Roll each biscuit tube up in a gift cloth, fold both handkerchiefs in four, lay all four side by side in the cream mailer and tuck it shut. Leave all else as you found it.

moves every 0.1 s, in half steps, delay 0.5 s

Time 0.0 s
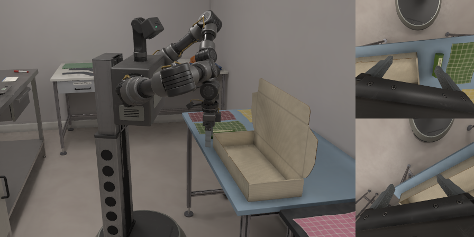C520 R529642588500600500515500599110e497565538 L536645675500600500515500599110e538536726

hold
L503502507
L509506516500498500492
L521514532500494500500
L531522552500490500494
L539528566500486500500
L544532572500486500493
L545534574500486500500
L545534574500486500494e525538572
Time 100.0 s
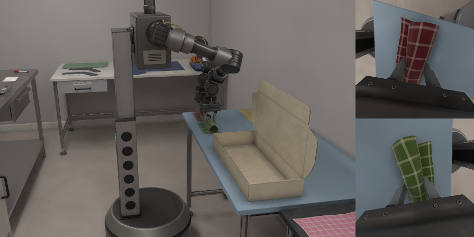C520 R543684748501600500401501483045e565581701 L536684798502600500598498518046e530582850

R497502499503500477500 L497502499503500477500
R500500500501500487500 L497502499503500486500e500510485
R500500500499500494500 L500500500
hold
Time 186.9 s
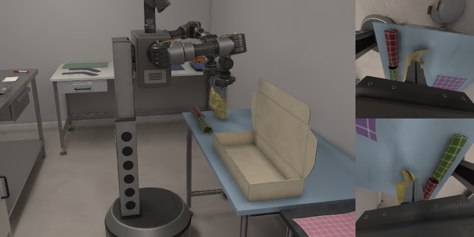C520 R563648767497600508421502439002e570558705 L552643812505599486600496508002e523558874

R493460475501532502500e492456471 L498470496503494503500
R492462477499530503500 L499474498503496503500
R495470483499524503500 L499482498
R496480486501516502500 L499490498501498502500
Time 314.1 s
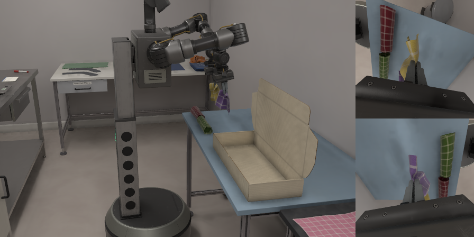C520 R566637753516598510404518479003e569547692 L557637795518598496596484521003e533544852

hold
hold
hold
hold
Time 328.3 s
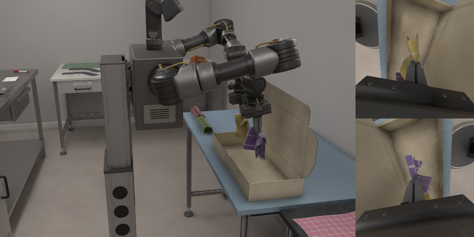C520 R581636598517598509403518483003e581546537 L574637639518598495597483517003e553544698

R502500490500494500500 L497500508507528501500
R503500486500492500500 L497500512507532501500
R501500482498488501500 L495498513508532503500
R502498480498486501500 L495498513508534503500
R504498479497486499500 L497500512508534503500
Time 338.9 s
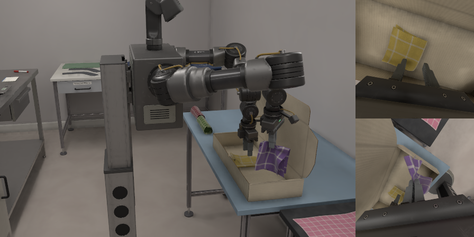C520 R586637561508599512444514418003e572549496 L575670625505600508526507404042e563567669

R497504523488468498500e515486550 L479460548494466501500
R497504523491468500500e513488545 L480466546494466501503
R497504523491466500500 L481476541495464504500
R496504521491466500500 L483484536496464506500
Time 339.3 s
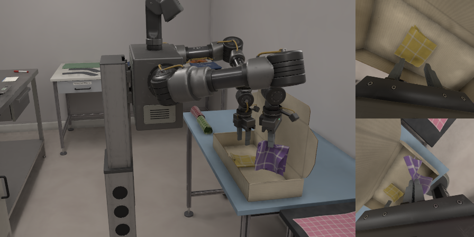C520 R586637564507599509456512411003e573549500 L572662633504600504546502411051e561563680

R497504523488468498500 L482488534499464507500
R499504522490468498500 L482490534499466507505
R499504522490468498500 L481490537498466505500
R498506520491470500500 L481490537498464505503
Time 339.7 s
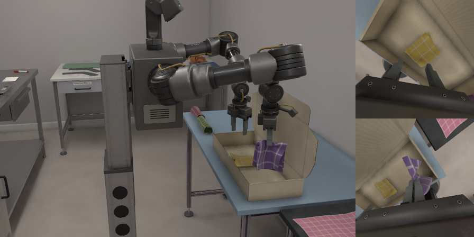C520 R585638569507600504477505403003e576546509 L568654643503600501566498425058e558558694

R496512517489476500500e505494548 L482490534498464505500
R498522512488482498500e506496543 L482492534499464507500
R500532504490490498500e506506543 L482492534499466507500
R500540500490496498500 L482490534498466505505
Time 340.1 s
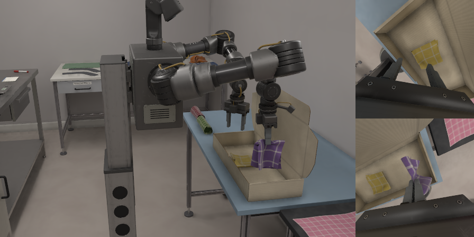C520 R585639574507600498502497400003e579545520 L564652651499600499584501446063e553558705

R499542498490500498500 L482490534498464505500
R498544496490502498500 L482490534496464506500e470496541
R501542497490502498500 L481490532497466508500e470492541
R500540496491500500500 L483490531499466507504
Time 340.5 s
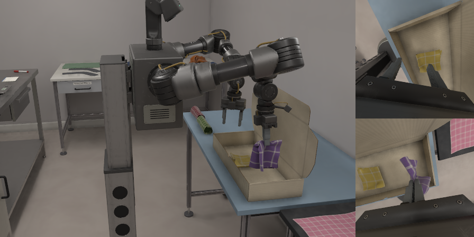C520 R585643576509599491516490402003e580545529 L561650658495600497595504469066e549557714

R501530497493500499500 L487494525500472504500
R499520498 L491494519499480503500
R499510498497500499500
R499504498 L497498503
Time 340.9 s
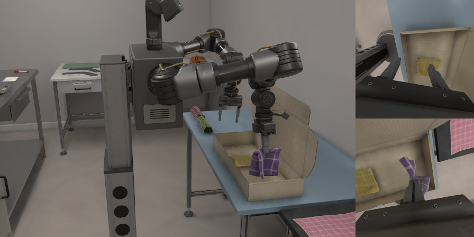C520 R585651576510598485515484403003e582549534 L558648664493600494599507490071e545557720

hold
hold
hold
hold
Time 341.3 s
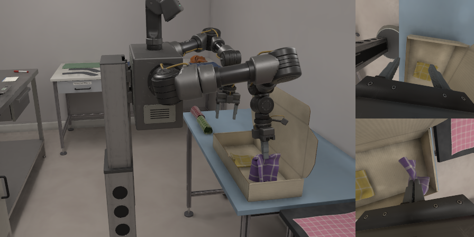C520 R585656575510598481515479403003e583554539 L555647669491599491599510508075e539556727

R500504500497500499500
R501508497493500499500
R499518494486502497500
R501524493479502496500e497508563
R501526497477502497500e492506578 L500500500500498500500
R499522503479500496500e490508576
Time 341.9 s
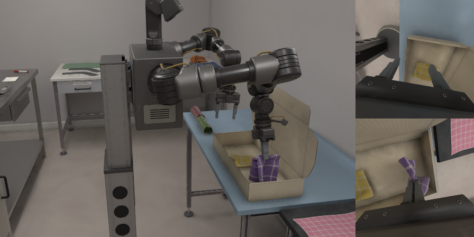C520 R585657575510598481515479403003e583555540 L555647669491599491599510508075e539556727

R498518510485500496500e490516563
R496516515489500496500e491516550
R496514521493502499500
R495514524496500500500
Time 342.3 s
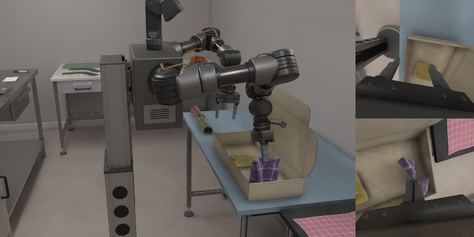C520 R585661574512595470514469406003e583557551 L555647669491599491599510508075e539556727

R495510528
R493510529
R494510531
R494512531
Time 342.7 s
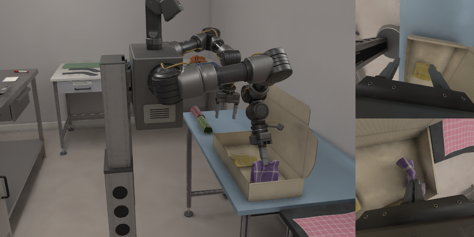C520 R585664576513591461513459410003e581560562 L555647669491599491599510509075e539557727

R496514530
R496516530502500499500
R494518531504500500500
R492520532
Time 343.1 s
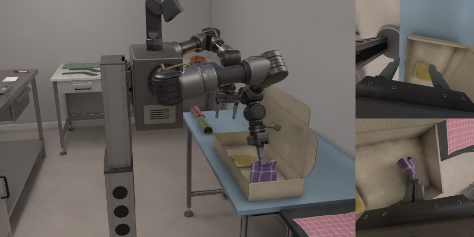C520 R584666581513590459513458410003e580562566 L555647669491599491599510509075e539557727

R494520531504500500500
R494520531
R494524531504500500500
R494526531
